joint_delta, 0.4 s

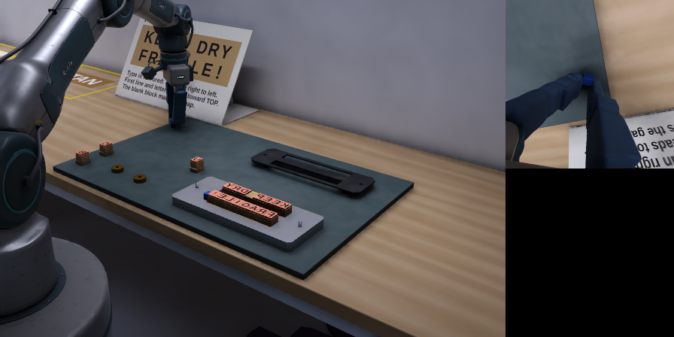R joints -27 58 54 0 69 55, 679 333 31, -1 0 -100, 47 88 -1, 12. Torso joints 125. Base. Camera -260 -699 523, 70 58 -41, 64 -77 1

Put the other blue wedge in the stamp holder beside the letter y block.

R507440532499528438488
